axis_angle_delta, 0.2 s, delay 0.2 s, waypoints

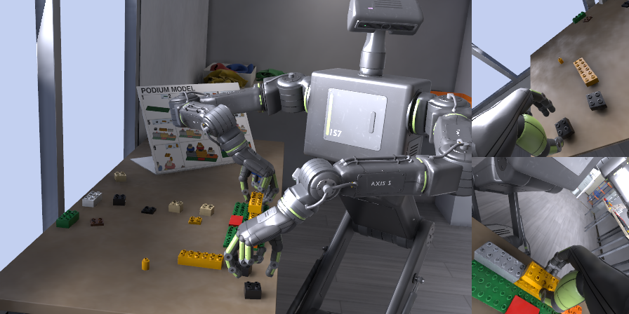R 321 -144 818, 0 0 -100, -50 87 0, 27, tips 16 26 124, 23 68 125, 7 67 125, -10 42 56, -22 41 51. L 617 46 797, 0 -1 -100, -62 78 -1, 46, tips 15 -16 124, 24 -77 125, 7 -77 125, -10 -40 66, -21 -40 59. Base. Camera 1439 547 1293, -79 -54 -27, -58 81 6

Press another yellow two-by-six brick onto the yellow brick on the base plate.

right position: -0.1 0.1 -0.3; rotation: 0.47 0.74 -0.49 0.2; gripper: 1.2; thumb: 0.1 1.6 -0.5; index: 0.0 -0.7 -0.2; middle: -0.1 -1.0 -0.3; ring: 0.1 -0.1 0.1; little: 0.0 0.0 0.0
left position: 0.0 -0.1 -0.1; gripper: 4.5; thumb: 0.0 0.0 0.0; index: 0.0 0.0 0.0; little: 0.0 0.0 0.0
base: 0.0 0.0 0.1
